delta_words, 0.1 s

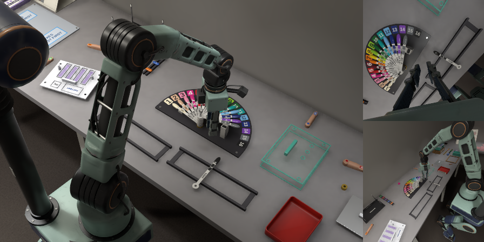R 100 1122 942, 0 100 0, 17 0 -99, 23. Base. Camera 1238, 0 76 65, 100 0 0

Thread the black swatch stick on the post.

R left 4 down 1 near 23 ccw 8 B500500500
